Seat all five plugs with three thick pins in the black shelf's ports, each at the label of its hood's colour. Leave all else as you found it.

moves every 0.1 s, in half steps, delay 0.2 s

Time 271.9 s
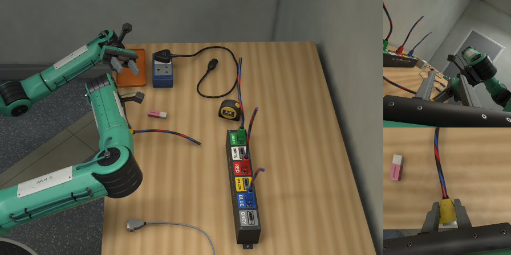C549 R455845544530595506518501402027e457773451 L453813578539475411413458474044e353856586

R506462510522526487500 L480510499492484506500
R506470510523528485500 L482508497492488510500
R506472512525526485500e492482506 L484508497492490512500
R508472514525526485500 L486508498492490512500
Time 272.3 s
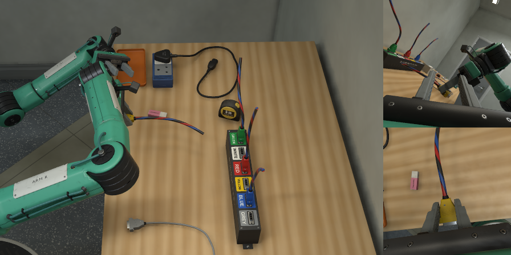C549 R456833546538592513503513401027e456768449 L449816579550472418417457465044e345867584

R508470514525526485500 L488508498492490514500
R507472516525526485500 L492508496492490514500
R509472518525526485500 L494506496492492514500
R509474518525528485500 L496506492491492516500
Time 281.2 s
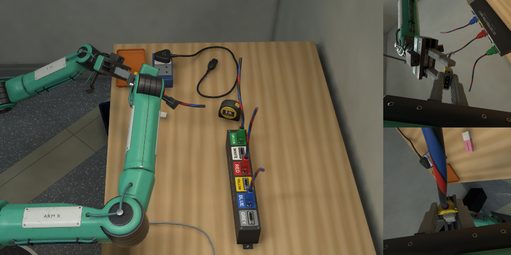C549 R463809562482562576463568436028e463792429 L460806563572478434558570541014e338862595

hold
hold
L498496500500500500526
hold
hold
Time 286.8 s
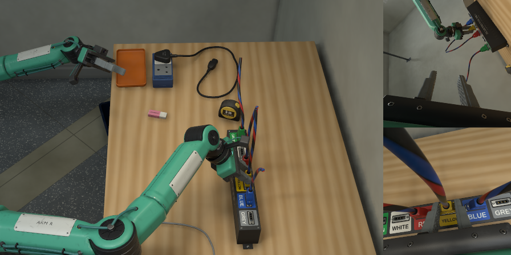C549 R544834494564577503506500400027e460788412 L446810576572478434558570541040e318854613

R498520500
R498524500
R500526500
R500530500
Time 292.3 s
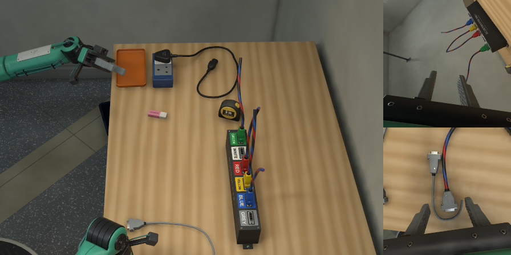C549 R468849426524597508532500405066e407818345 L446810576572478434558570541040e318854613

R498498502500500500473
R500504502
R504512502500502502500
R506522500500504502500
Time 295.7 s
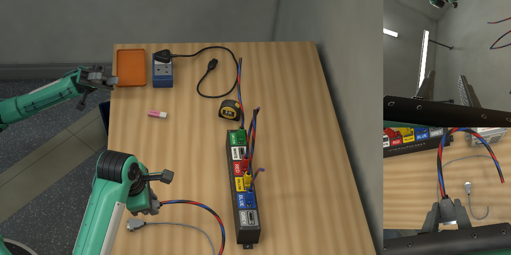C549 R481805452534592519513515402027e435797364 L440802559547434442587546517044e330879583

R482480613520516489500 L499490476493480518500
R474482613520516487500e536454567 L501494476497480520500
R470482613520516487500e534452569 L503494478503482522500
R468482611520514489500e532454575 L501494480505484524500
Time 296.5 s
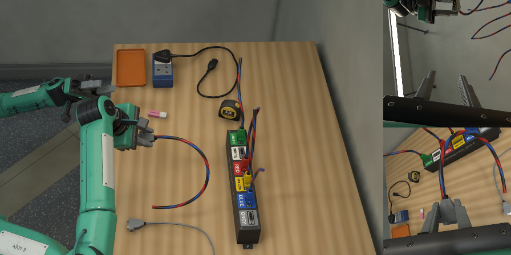C549 R474797500554577533495542409027e451777392 L441799548576447462565568535044e322873595

R467484601516512489500 L517492479511492520500e520372571
R469484591512510490500 L525486477509494516500
R476488573508506494500 L531486477
R482490553 L529486483
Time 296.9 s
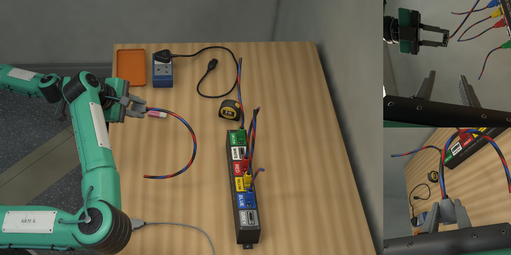C549 R468794523564568536489554417027e455768413 L444798543586463464550574544044e324848613

R489494528 L516492489
hold
hold
hold
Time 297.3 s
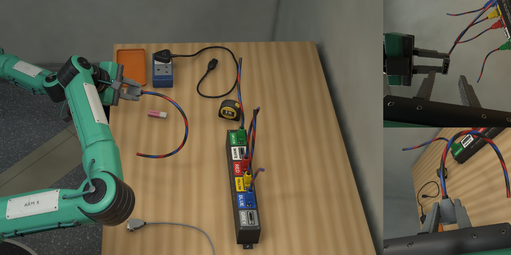C549 R465793535566566536488557419027e455764426 L449796540588468464547575546044e330839614

hold
hold
hold
R500498498 L498498500
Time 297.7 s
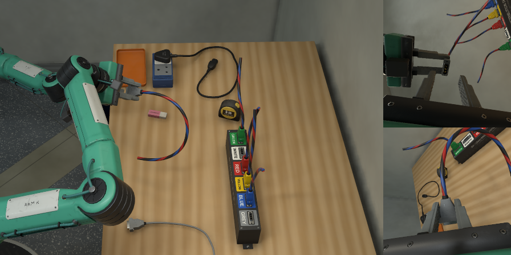C549 R465793535566565537488557419027e455764426 L449796540588468464547575546044e330839614

hold
hold
hold
R496496500
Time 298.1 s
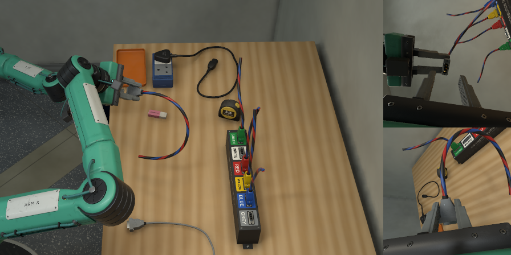C549 R465793535566565537488557419027e455765426 L449796540588468464547575546044e330839614

hold
hold
hold
hold
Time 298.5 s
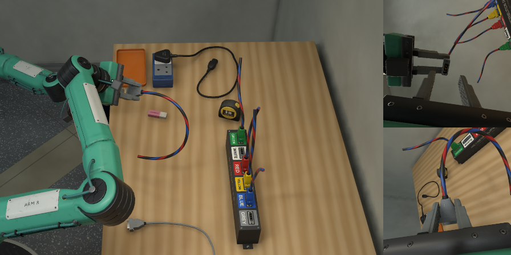C549 R465793535566565537488557419027e455764426 L449796540588468464547575546044e330839614

hold
hold
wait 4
L504494494500498500500
L514490490
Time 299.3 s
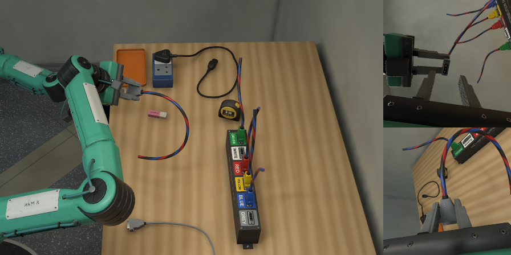C549 R465793535566565537488557419027e455764426 L449796540588468464547575546044e330839614

L525486485
L529484483500498500500
L531484483
L529486485e533486485
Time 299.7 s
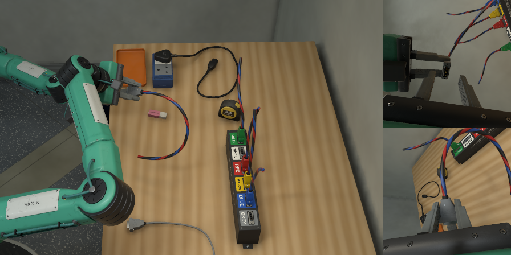C549 R465793535566565537488557419027e455764426 L454794538588468465546575547044e334838613

L522488491498500500500e524488489
L514490492e518492491
L506494496e508498494
Le504502496
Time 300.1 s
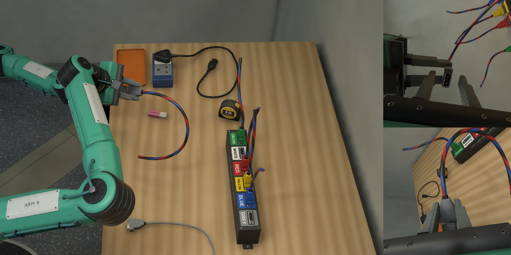C549 R465793535566565537488557419027e455765426 L460792535588468466546576546044e340835610

hold
L496500500500500500460
L496498500500500500460
L496498500500500500464
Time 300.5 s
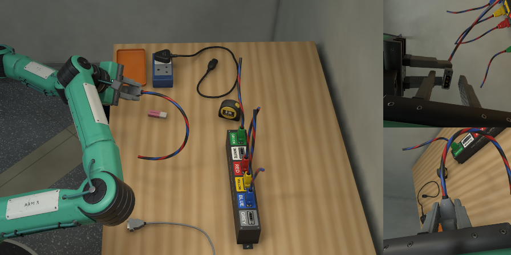C549 R465793535566565537488557419027e455765426 L460792535588468466546576546044e342835609

hold
L498498500
hold
hold
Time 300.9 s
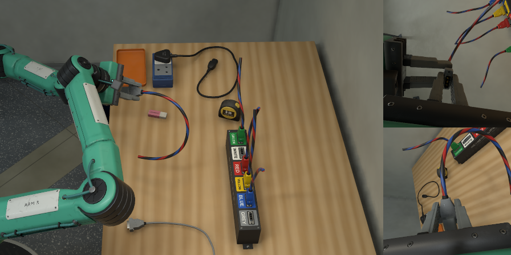C549 R465793535566565537488557419027e455764426 L460792535588468466546576546014e342835610

hold
R496498500500500500540
R496498500500500500540
R496498500500500500540
R498498498500500498526
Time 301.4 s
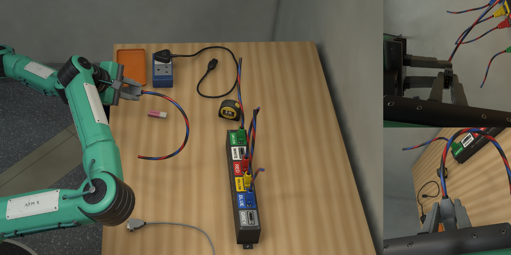C549 R465793535566566537488557419038e455765426 L460792535588468466546576546014e342835609

hold
hold
R496494500
R488484492500500502500
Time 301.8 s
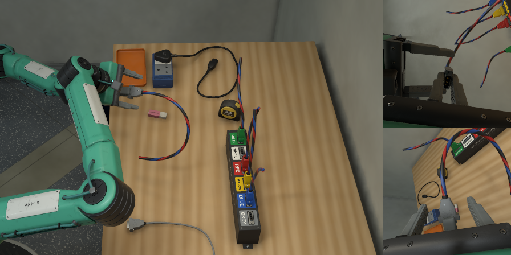C549 R465793535566565537489557419075e455765426 L460792535588468466545576547014e342834610

R482474485500498506500 L496496500504498498500
R486478486502490514500 L496496500530490489500
R496490492503482524500 L496496500559480478500
R502500498503480528500 L498498500579470471500e501442516
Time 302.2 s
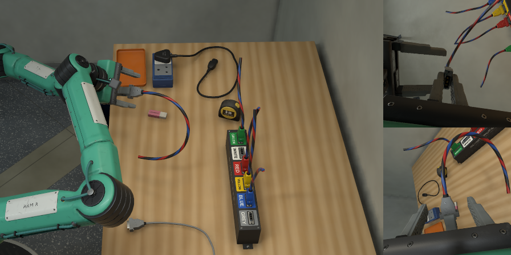C549 R463790533564567538488557419075e455764424 L460792535588468466546574550014e342834610

R504500500503480530500 L498498500591466465500
R502498500503478530500 L496494500597466463500e501414516
R500498500505478528500 L496496500599466463500
R500498498505478528500 L498494500599464463500e504404506
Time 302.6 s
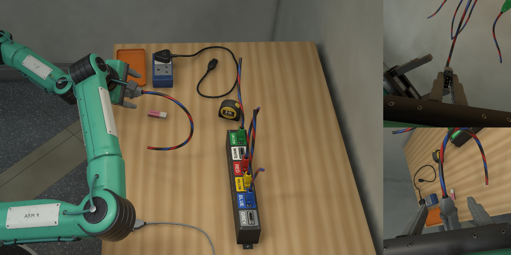C549 R464789532542577547488557419075e456769418 L460792535588468466541520589014e341823613

R500498498505478528500 L498496502597464463500
R500498498503480530500 L496496502597464465500e506404492
R498498500503480530500 L496498500597464465500e506402486
R498498500503478528500 L496494500597464463500
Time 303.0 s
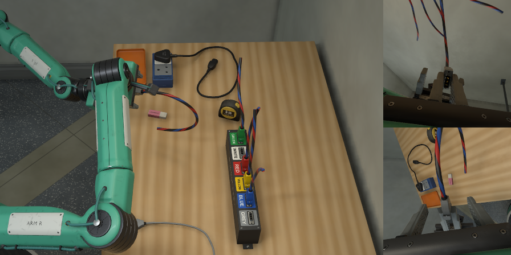C549 R465789532517582555489557419075e457774414 L460792535588468466513446583014e342803615

R500498498505478528500e508520506 L498496500597464463500e509414474
R500498498503480528500 L498496500597464463500
R500496498503480528500 L496494498597464463500e513414460
R500496500503480528500 L496496500597464463500
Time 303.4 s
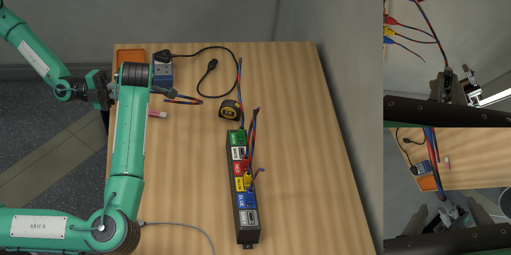C549 R465789532491581558489557419075e459779414 L460792535588468466476407526014e343783611

R500496498503482526500 L496496500593466467500e512424454
R502496498501486520500 L498498500559478478500
R502496498502490514500 L496496500522492491500
R502496500
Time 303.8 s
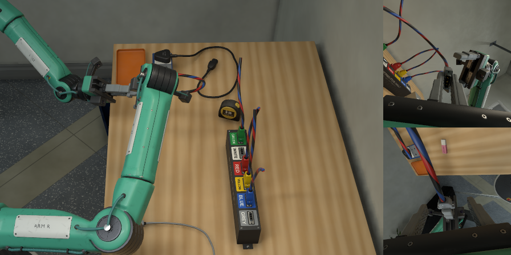C549 R466789531468576557489557418075e460783417 L460792535588468466455422457014e345766603

R498498500500498502500
hold
hold
hold
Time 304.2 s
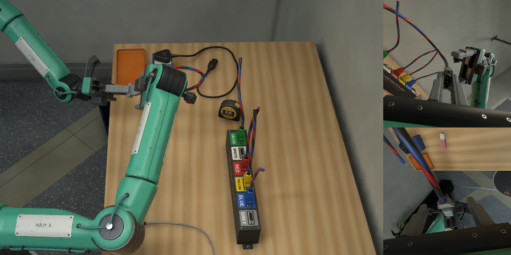C549 R467789531462574556489557418075e461785418 L460792535588468466455424453014e345764601

hold
R496498502
L498496498
hold
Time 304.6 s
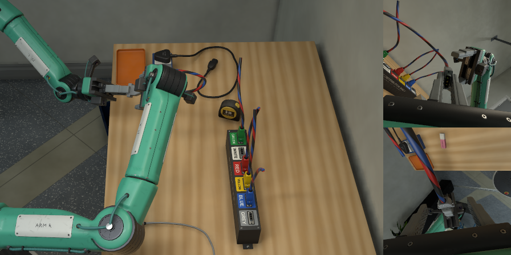C549 R467789531462574556489557418075e461785418 L460792535588468466455424453014e345764601

hold
L496498500
R496498502
hold
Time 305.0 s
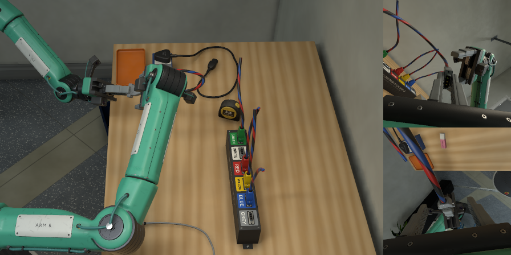C549 R467789531462574556489557418075e461785419 L460791534588468466455424453014e345764601

hold
hold
hold
hold
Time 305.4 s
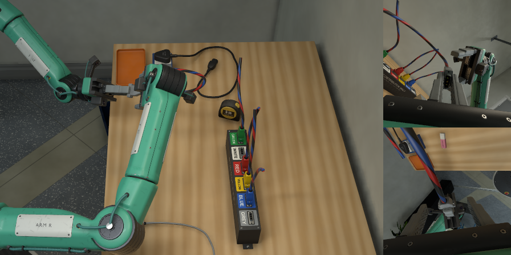C549 R467789531462574556489557418075e461785419 L460792534588468466455424453014e345764601

hold
hold
hold
hold
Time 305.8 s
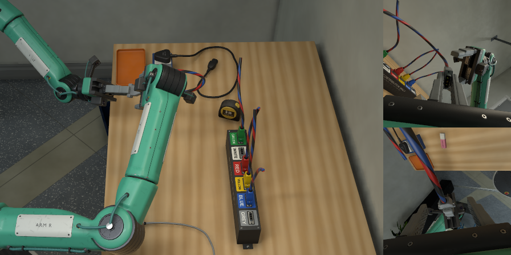C549 R467789531462574556489557418075e461785419 L460792534588468466455424453014e345764601

hold
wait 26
R492500506
R490502514500498500500
R485508518
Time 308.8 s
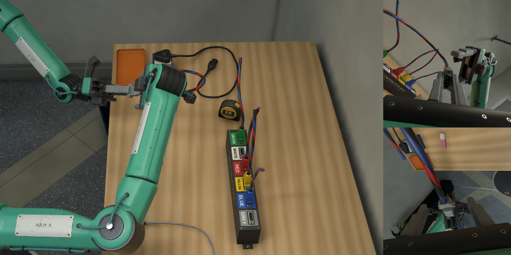C549 R467789531462574556489557418075e461785419 L460792534588468466455424453014e345764601

R485514518
R488516514
R490512510
hold
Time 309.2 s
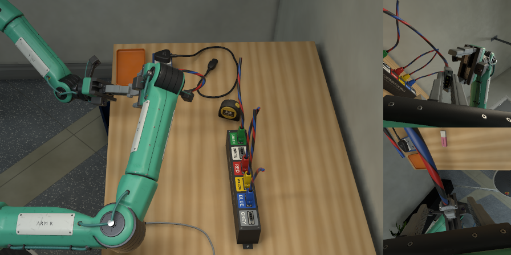C549 R465791534462574556490556418075e461785421 L460792534588468466455424453014e345764601

R494500502
hold
R496498500500500500460
R498498500500500500460
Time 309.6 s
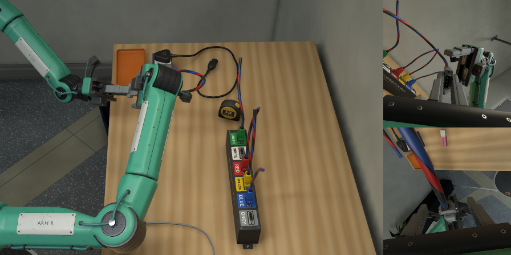C549 R464793536462574556490557418075e462786421 L460792534588468466455424453014e345764601

R498498500500500500460
R496498500500500500460
R496498500500500500490
R496498500500498500490
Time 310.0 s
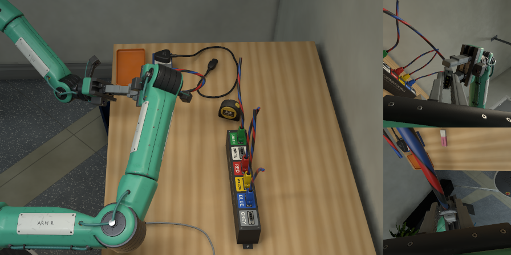C549 R464793536461573556489557418028e462786421 L460792534588468466455424453014e345764601

R496498500500498500490
hold
hold
hold
hold
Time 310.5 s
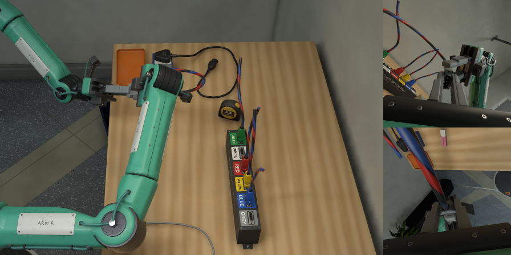C549 R464793536461573556490557418027e462786421 L460792534589468466455424453014e345764601

L496496500500500498526
hold
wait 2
R508496494500502498500 L494500502
R527496481 L486502504
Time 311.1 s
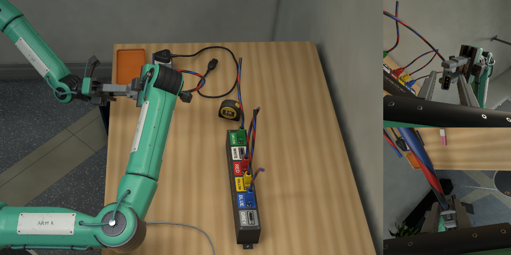C549 R464793536461573555490556418027e462786421 L460791534588468466454424453040e345764601

R549502462496502492500 L476506507e490500510
R564514442491502482500 L468508511e484500513
R568524432487504472500 L464510513e479504517
R568528430485506467500 L462512513e479506519
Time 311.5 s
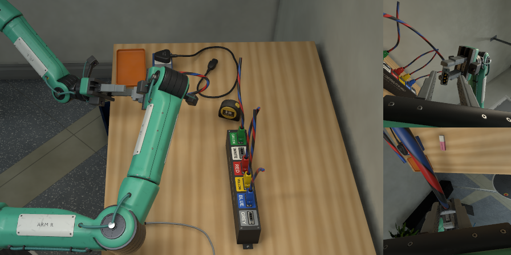C549 R470793531463575555490556418027e461787419 L458792535588468466454424453040e344764602

R564528432483506465500 L462510513e481508517
R564526434483506465500 L461510515e479506517
R564528434481506465500 L464512513e477516523
R564526432483506465500 L468508511e475530531
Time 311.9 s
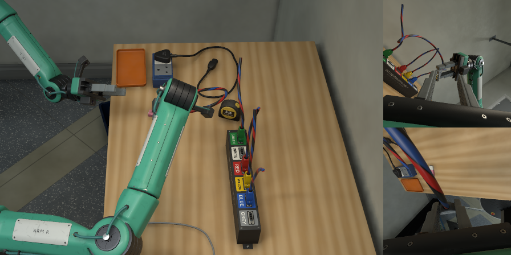C549 R484799517482586548499548412027e460786411 L451795538588468466454424453040e339764606

R564526432483506465500 L472508509e477534531
R564526432483506465500 L476506507
R564524432483506465500 L484502505
R564524430483506465500e489504468
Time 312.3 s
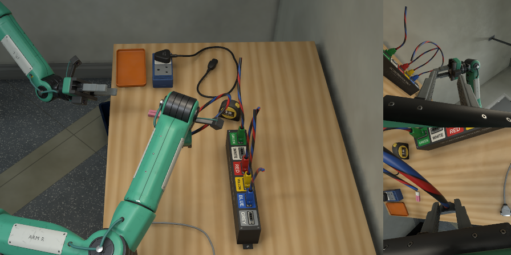C549 R498806502506593536505536407027e457786403 L444797540588468466454424453040e334768612

R564522432483506465500e487504466
R562522434483506465500
R564524436483506467500 L496498502
R566526436483506467500
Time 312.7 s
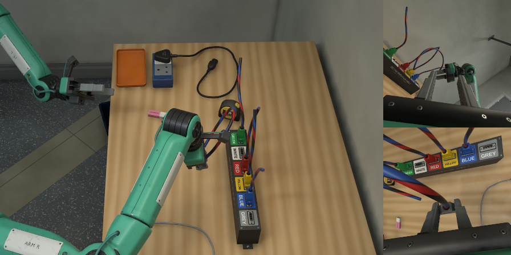C549 R513811488530592524509522403027e455787395 L443798541588468466454424453040e333769613

R568528438483506465500
R570532442483506465500
R572536452487506472500
R571544464493504482500
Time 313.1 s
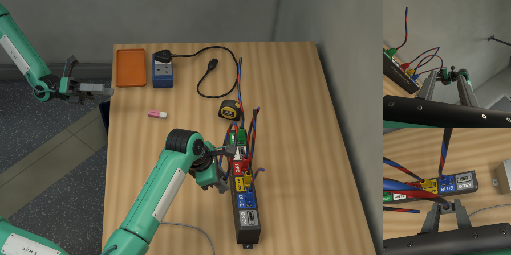C549 R527817474552585511509508401027e453791389 L443798541588468466454424453040e333769613

R563544478496502490500
R548538494
R530524501 L496498500
Re506496512
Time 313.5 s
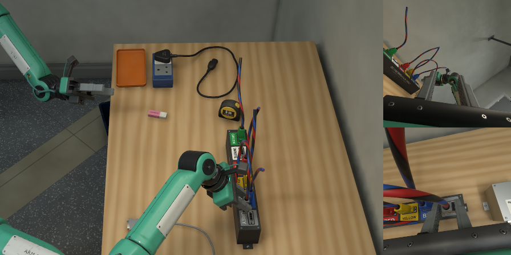C549 R542827466564577503506499400027e453795388 L443798541588468466454424453040e333769613

hold
hold
hold
hold
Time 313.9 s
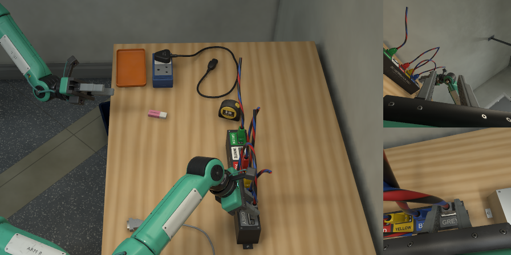C549 R546830466564576503506499400027e454795390 L443798541588468466454424453040e333769613

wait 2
R498500500
R498504502
R496508502
R496508502502498502500
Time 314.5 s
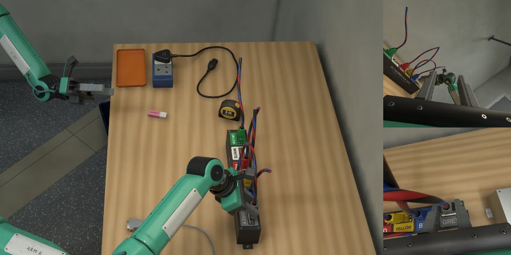C549 R547831466564576503506499400027e454795390 L443798541588468466454424453040e333769613

R496506500
R496506500500500500500
R496508500
R496508502
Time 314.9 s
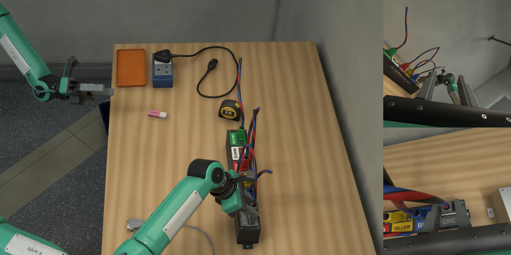C549 R546833466564577505507500400027e454795390 L443798541588468466454424453040e333769613

R498508502
R498512502
R498514500
R498518500
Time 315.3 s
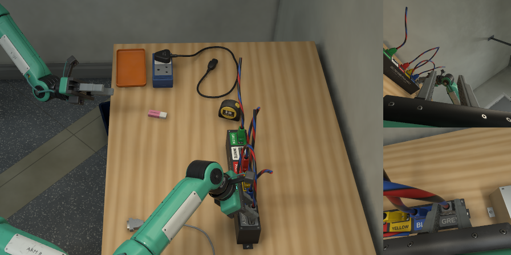C549 R546834466564577504507500400027e454796390 L442798541588467466454425453040e333769613

R498522502
R498524502
R498528502
R500532500
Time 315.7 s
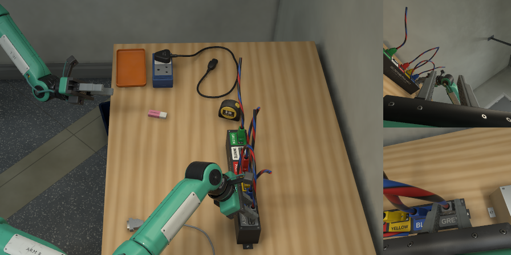C549 R546835466565576504506500400027e454796390 L442798541588467466454425453040e333769613

R500532500
R500536500
R500540502
R502502500500500502500
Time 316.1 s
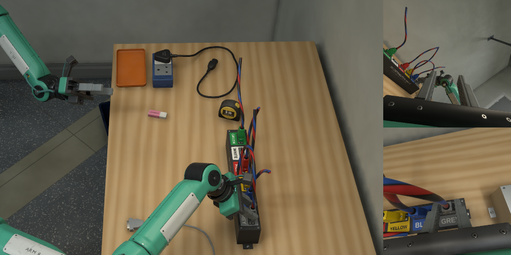C549 R546836466566575504506500400027e454797389 L442798541588467466454425453040e333769613

R502502500500500504500
hold
R500502502
hold
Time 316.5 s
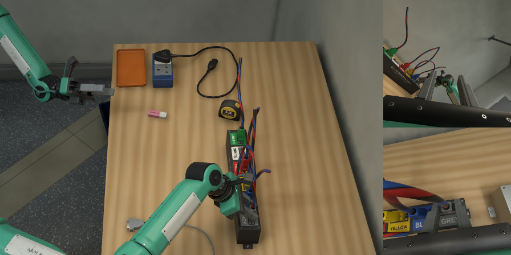C549 R546836466564576504506500400027e453797389 L443798541588468466454424453040e333770613

hold
R500494502500500502500
R500486502
R498484502
R498484502
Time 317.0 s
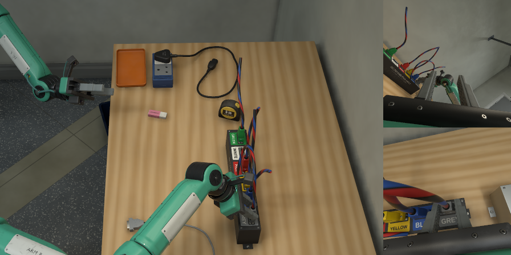C549 R546836466564577504506500400027e454797390 L443798541588468466454425453040e333769613

hold
hold
R496496500500500500500
hold
hold
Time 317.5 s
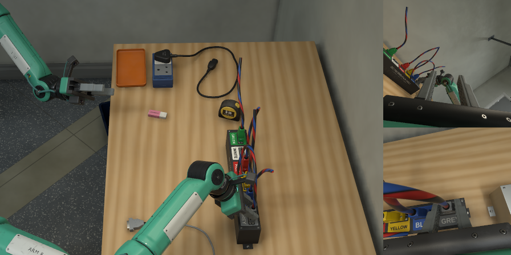C549 R546836466563578504506499400027e454796390 L443798541588468466454424453040e332769613

hold
R496496500500500500516
hold
hold
hold
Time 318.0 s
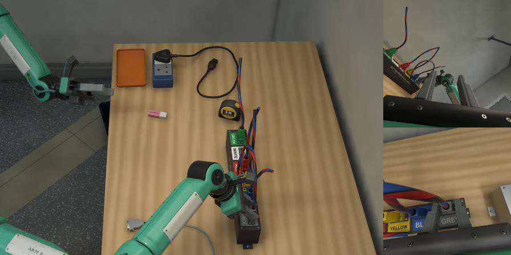C549 R546836466563578504506499400036e454796390 L443798541588468466454424453040e333769613

R496496500
R480484499500500498500
R460468499
R436456498
R416452495
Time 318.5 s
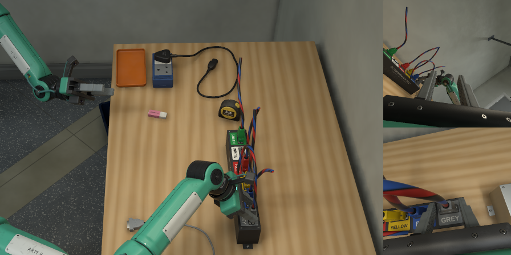C549 R545835466563577504506499400043e453796389 L443798541588468466454424453040e333769613

R414448493
R422446495500500500500
R438450496
R454460496
